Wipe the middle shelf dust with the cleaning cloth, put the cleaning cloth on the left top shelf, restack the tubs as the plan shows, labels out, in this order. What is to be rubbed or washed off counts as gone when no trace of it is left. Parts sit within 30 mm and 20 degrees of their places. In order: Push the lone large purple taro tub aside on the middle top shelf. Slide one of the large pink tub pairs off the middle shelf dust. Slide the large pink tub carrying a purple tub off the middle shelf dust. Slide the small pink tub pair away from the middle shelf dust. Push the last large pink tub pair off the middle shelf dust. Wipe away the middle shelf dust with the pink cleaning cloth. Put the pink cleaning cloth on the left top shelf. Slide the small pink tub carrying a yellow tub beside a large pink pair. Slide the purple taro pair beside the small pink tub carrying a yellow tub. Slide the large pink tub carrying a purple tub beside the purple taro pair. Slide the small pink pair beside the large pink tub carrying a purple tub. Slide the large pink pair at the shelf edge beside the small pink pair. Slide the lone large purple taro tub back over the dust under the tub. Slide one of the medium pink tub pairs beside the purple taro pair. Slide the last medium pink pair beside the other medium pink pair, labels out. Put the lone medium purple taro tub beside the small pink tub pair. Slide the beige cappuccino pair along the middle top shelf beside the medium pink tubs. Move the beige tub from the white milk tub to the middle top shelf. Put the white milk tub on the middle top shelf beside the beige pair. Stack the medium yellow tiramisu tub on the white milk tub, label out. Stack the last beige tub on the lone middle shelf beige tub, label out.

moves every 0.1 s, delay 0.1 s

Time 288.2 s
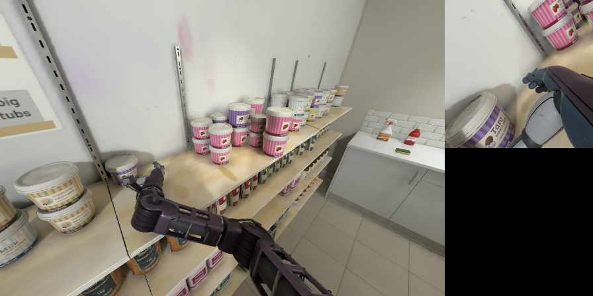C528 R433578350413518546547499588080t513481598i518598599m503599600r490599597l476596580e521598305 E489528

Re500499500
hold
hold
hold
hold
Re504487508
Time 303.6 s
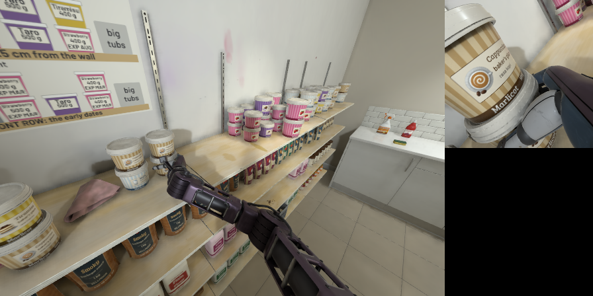C528 R447581373415524546548500588080t512488603i517591604m503588605r489587602l476587586e532593310 E489528

Rm500494500r500495500l500501500
Rt500499500m500495500r500495500l500497501
Rm500495500r500495500l500496502
Rt500515503i500496501m500498500r500499500
R497499497t501531504i500490503m500496501r500498500
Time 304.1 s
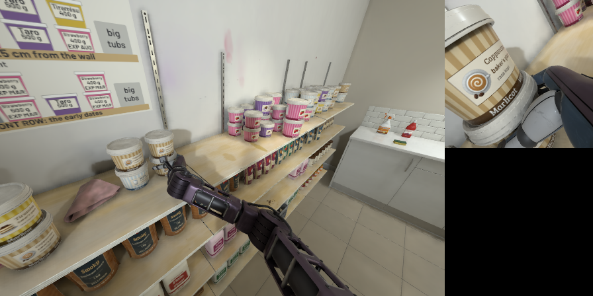C528 R447581373415524546548500588080t513487602i517589604m503582605r489581602l477582589e532592310 E489528

Rt502543501i500484503m500492500r500497501
Rt502541500i500481504m500488500r501493501
Rm500486499r501492501
hold
Ri500480504 B503497500
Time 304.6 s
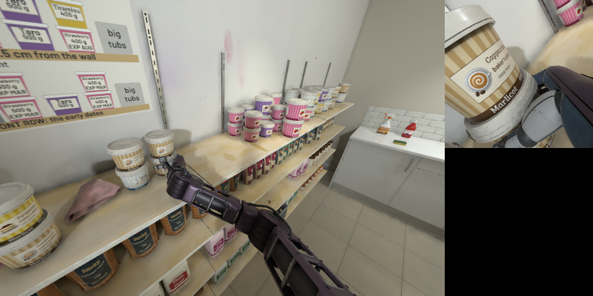C528 R446581373415524546548500588078t513494604i517587605m503583605r489582602l477580590e532593310 E489528

B510490500
B520480500
B530471500
Rt502539499i501482503m501488500 B538463500
B544458500
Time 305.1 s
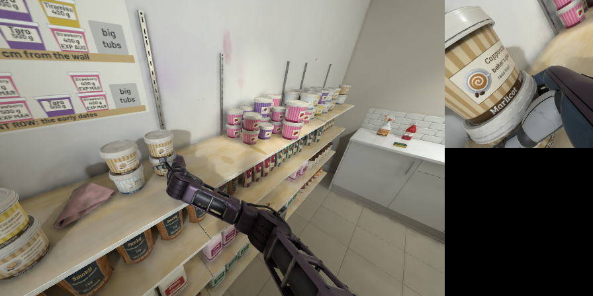C528 R447581373415524546547500588078t512493604i516586605m503582605r489581602l477580590e534593312 E489528

B546456500
B544457500
B540460500
B532469500
B524478500
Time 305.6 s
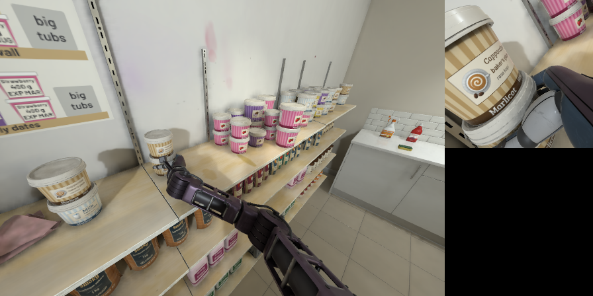C528 R446581372414524546547500588079t513492603i517586605m504581606r490580602l477580590e532592309 E489528

B513488500
hold
hold
hold
hold
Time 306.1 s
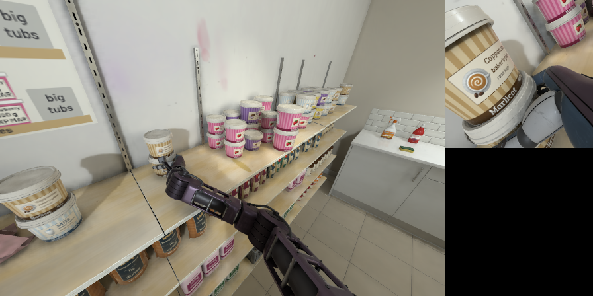C528 R446581372415524546548500588079t513492604i517586605m504581606r490580602l477580590e532592310 E489528

hold
hold
hold
R500499500
R506499506
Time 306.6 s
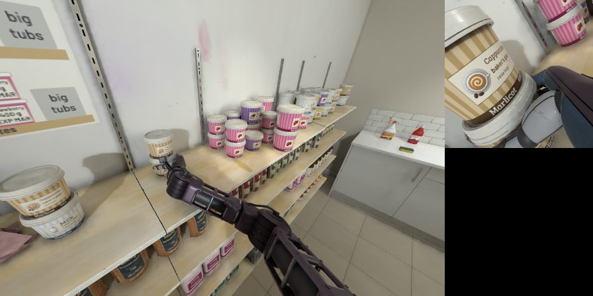C528 R446581373415524546547500588079t513492603i517586605m504581606r490580602l477580590e532593310 E489528

R513499513500501500500
R523499523500503500500
R528499529500504500500
R531499534500504500500i501484503m499490499r499495500e513491505
R530499534500505500500e512489505
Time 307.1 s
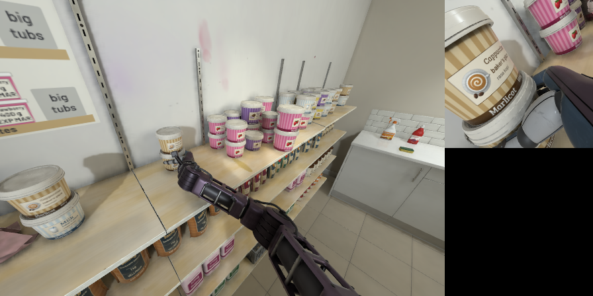C528 R455581383416524549550500586079t513492603i517586605m504581606r490580602l477580590e536592311 E489528

R530499534500505500500
R529499534500506499500
R528499533500506499500
R527499532500506499500t503541499r500496501
R522499527500505500500
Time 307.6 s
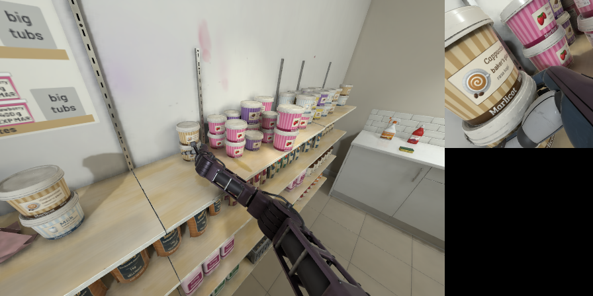C528 R469580400420524556557500582079t513492603i517586605m503581606r489580602l477580590e539587313 E489528

R516499519500504500500
R508499509
hold
hold
hold
Rt501520502i500492502m500495500r500497500
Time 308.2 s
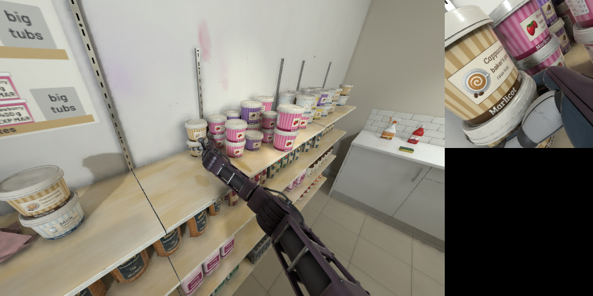C528 R474580407423524559561500579078t513492604i517586605m503581606r489580603l477580590e538584314 E489528

Rt500499500i500501500m500499500r500499500
Rt500498500i500502499m500502500r500502500l500502499
Rt500496499i500504498m500504500r500503500l500504498
Rt500494498i500511494m500513497r500511498l500511494
Rt500493497i500513493r500513497
Rt500495497i501513493
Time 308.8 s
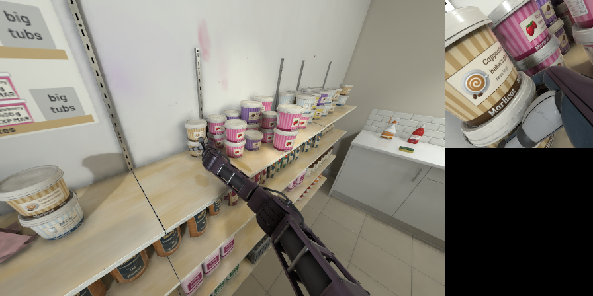C528 R474580407423524559561500579080t513485602i517591604m503590605r489587602l477586587e538584314 E489528

Rt500499499i501504498r501505498
Rl500502498
Ri500499500
hold
Rt500501500l499503498
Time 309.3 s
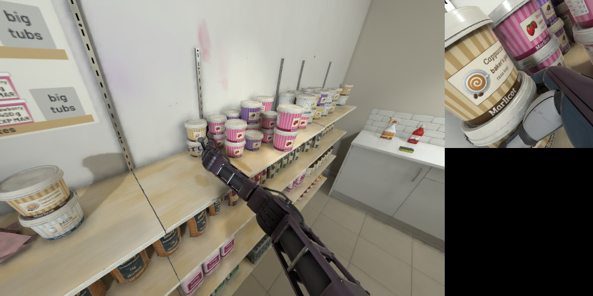C528 R474580407423524559561500579080t513483601i518594602m503595603r490595599l477591584e538584314 E489528

Rl499503498
Rl499503498
Rl500501499
hold
Rl500499500
hold
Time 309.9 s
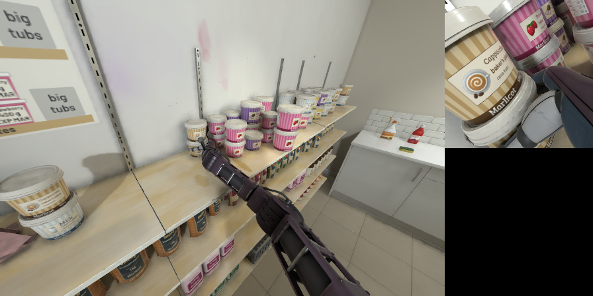C528 R474580407423524559561500579080t513484600i517593603m503595603r490595599l477593582e538584314 E489528

hold
R503499493
R507498487l500500501e517504499
R512496481500501499500
R513494479500502499500
R514493476500502499500
